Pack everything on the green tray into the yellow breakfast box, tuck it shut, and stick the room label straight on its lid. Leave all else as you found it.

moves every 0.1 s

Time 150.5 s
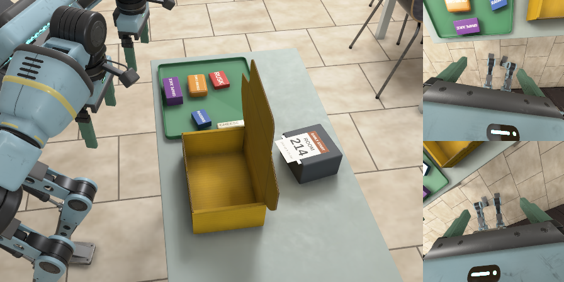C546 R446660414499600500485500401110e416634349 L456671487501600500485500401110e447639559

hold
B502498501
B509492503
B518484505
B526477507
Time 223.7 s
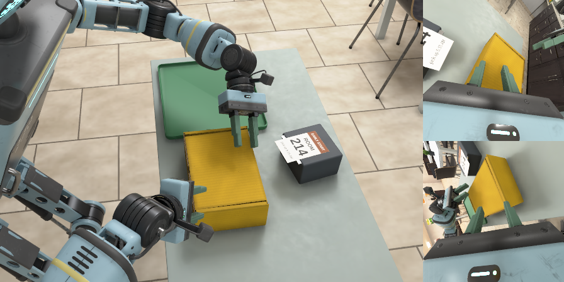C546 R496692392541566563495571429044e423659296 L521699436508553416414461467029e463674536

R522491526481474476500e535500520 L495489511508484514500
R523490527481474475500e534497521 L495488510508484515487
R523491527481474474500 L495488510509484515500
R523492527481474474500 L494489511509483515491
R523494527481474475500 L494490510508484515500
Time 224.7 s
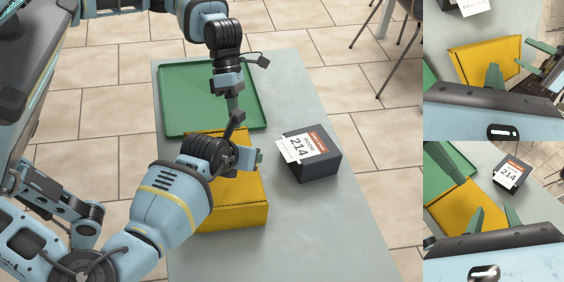C546 R523693423543570557590474464044e456655325 L515692444515582444477448418000e467656540

R528518531480472477500 L494501501507486514500
R527518530481473477500 L494502501507486514500
R527519531481473476500 L493502501508485514500
R526516528482475478500 L493502501507486513500
R516509518489484487500 L496501500504492508500
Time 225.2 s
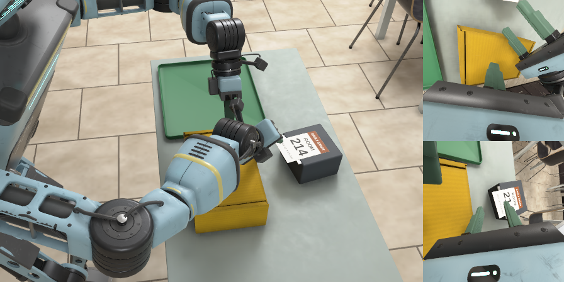C546 R536702437544571555576438519044e466655346 L512693444507590457509456410000e471652534

R506503506496494495500
hold
hold
hold
hold
R511511503500501500500
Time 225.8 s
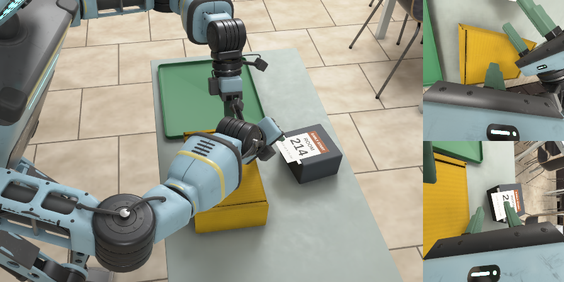C546 R538702439544571555572436525044e467655349 L512693444506591458512458410000e471652534

R523520506
R525516508
R521504506500500500488
R511495503
R504491501
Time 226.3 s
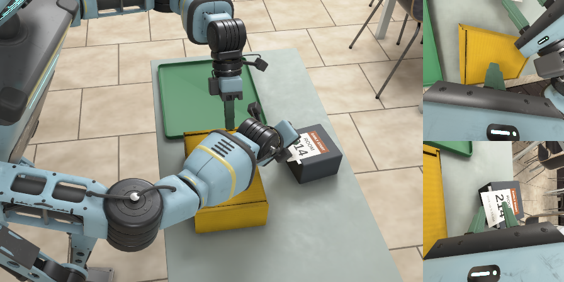C546 R548707442544571555573436525032e468658360 L512693444506591458512458410000e471652534

R501492500500501500468
L500500500
R500500500500500500500
hold
hold
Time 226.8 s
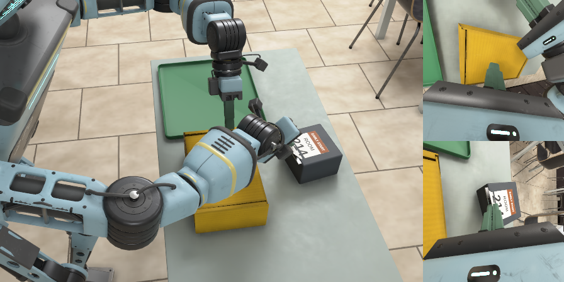C546 R549705442545571555573436524000e468657360 L512693444506591458512458410000e471652534

hold
hold
hold
hold
hold
R502487501e502490502
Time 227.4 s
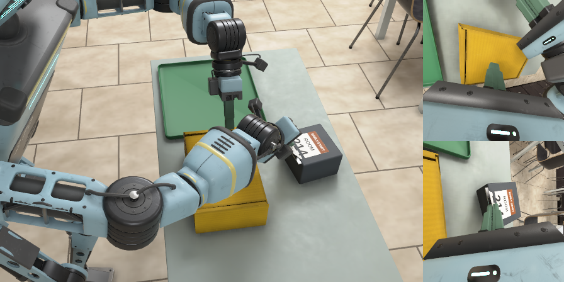C546 R549705442545571555573436524000e468657360 L512693444506591458512458410000e471652534

R505472502500500500500e503482503
R509460503501500497500
R508461502502500495500
R499463499503501490500
R485470494504502486500
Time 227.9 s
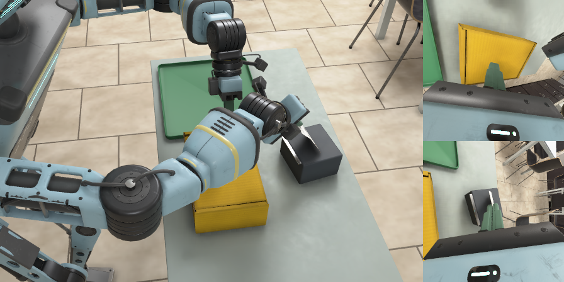C546 R552688443549567556569431523000e469649357 L512693444506591458512458410000e471652534

R468484489504503487500
R456496486503504492500
R451503485502505495500
R450504485501506495500
R449504484501506495500e484519471
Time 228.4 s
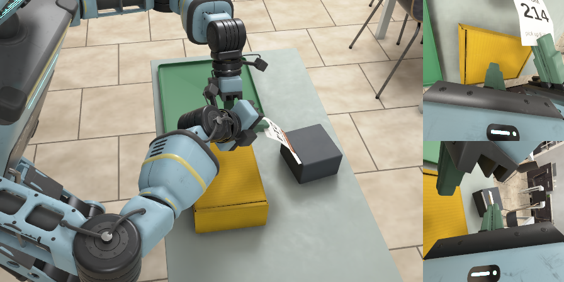C546 R531683436564555554557419515000e462653335 L512693444506591458512458410000e471652534

R449504483502506495500e483519474
R450504483502506495500
R452504484501506495500
R469503490
R489502496500501499500
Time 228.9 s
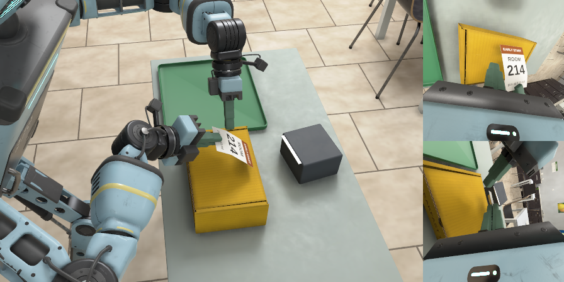C546 R505685427574546549550414507000e454662324 L512693444506591458512458410000e471652534

hold
hold
hold
hold
R495519500 L509503486500499500500
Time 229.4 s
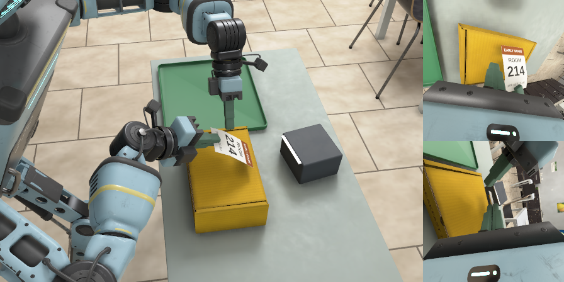C546 R504685427574546548549413507000e454662324 L512693444506591458512458410000e471651534

R490536500 L517507473
R488538499e491523500 L514510468
R489529498 L508511471
R491523499 L504513476
R494518499 L503515481e505504483
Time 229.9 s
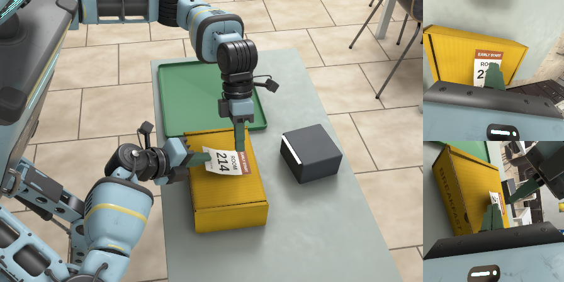C546 R498702427574546548549413507000e449673324 L518698430506591458512458410000e477654519

R497511500 L502517488
L501518496
L500515500
L499512501
L499506500
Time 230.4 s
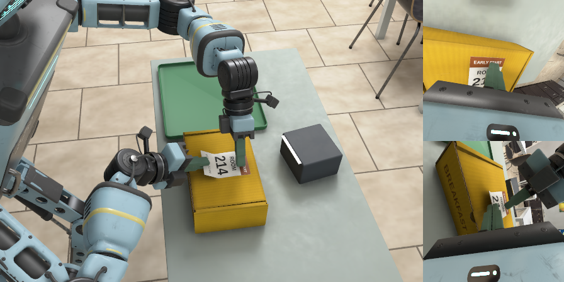C546 R497704427574546548549413507000e448675324 L518706427506591458512458410000e477658517

hold
R500499500500500500500
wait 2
R500498500500500500518
R498496499
R490495493
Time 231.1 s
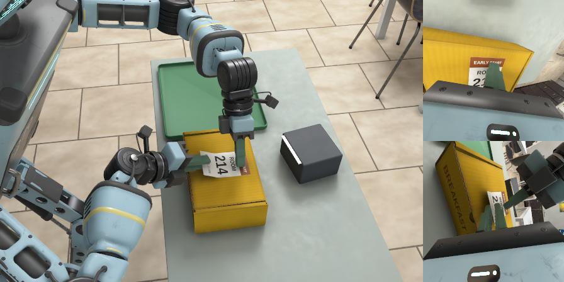C546 R497704427574546548550413507015e449675324 L518706427506591458512457410000e477658517

R483496484 L500502500
R487493472 L500498500
R496489462e477480466 L499494500
R503486458e474474463 L498491499
R506485457500500500512e471473465 L496491499
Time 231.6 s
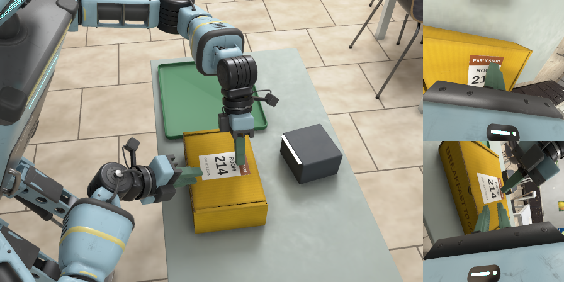C546 R493699411574546548550413506018e438667309 L518704426506591458512458410000e477657517

R510485458e471474470 L489496499
R514484458500500500517e472473475 L483499498
R516485459 L480502498
R516485462 L482503498
R510491476 L488509499
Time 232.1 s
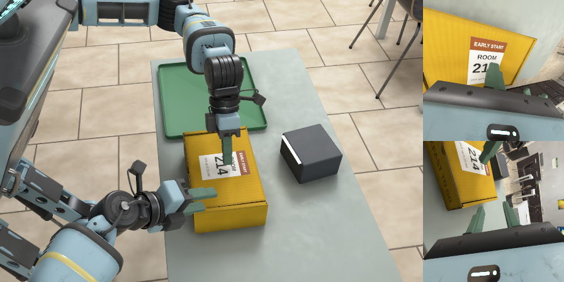C546 R500690389574546548550414506040e423654295 L510704425506591458512458410000e476657519

L495513499
R500501500 L499510500
R500500501 L500502500
R500500500 L497496500
L492490499
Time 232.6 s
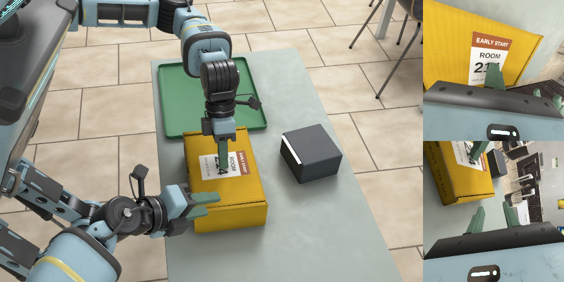C546 R501690387574546548550414506040e422653294 L508706425506591458512458410000e476658520

L482493497
L475501496e499498504
L481509498
L493510499
L499508500
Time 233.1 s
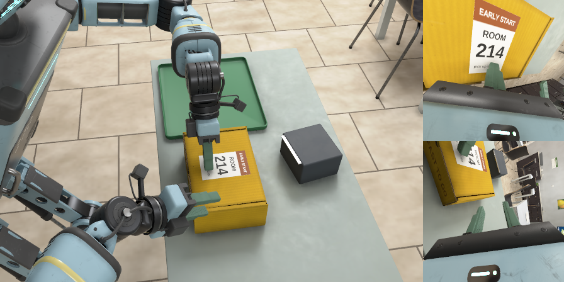C546 R501689387574546548550414506040e422653294 L499706424506590458512457410000e475658521

hold
hold
L500485507501499501510
L500469515501500501515
L500465526500500500500
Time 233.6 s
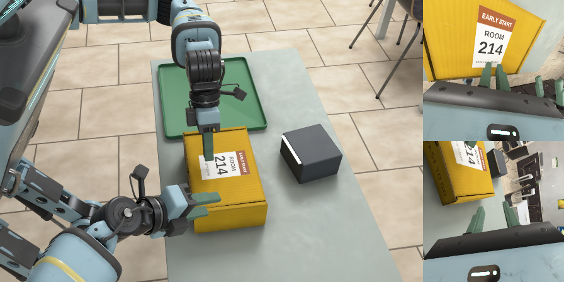C546 R501690387574546548550414506040e422653294 L499698428506591458513458410015e475655524

L498473536500500500516
L498477541e485486535
L498478541500500500512e483486535
L497478541e481489533
L497480537e481491530
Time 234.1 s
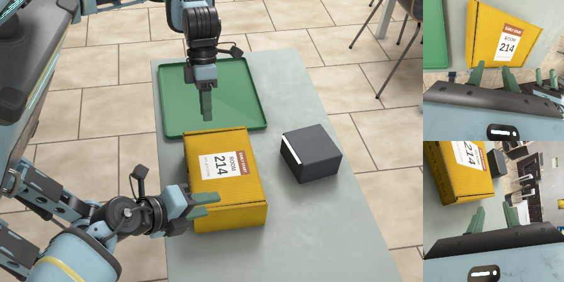C546 R501689387574546548550414506040e422653294 L498686450506591458513458410040e467649542

L499487523
L500497508500501500500
hold
hold
hold
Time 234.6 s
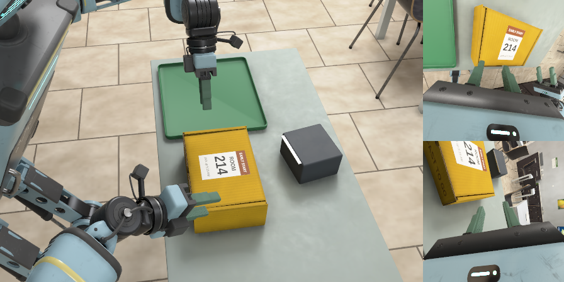C546 R501690387574546548550414506040e422653294 L498684454506591458512458410040e464647546

hold
hold
hold
hold
hold
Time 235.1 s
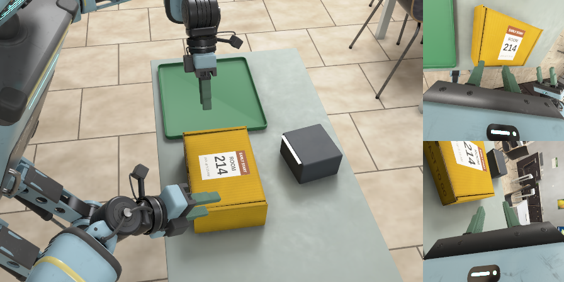C546 R501690387574546548550414506040e422653294 L498684454506591458513458410040e464647546

done
